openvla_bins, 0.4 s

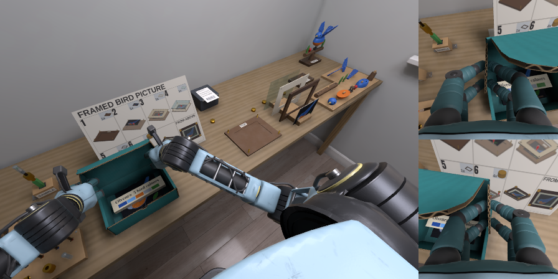R -174 49 618, -49 7 87, 72 -54 45, 0, tips 19 -6 131, 19 8 132, -19 9 131, -19 -5 130. L -353 143 536, -32 -4 95, 91 -29 29, 0, tips 18 5 130, 19 -9 131, -19 -10 131, -19 4 129. Base. Head -34 49. Camera 659, 0 -66 -75

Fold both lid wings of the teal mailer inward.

139 158 132 176 109 160 0 128 128 129 128 128 128 128 128 128 128 129 128 142 156 133 177 97 143 0 128 128 128 128 129 127 128 127 128 128 127 127 128 128 128 128 128
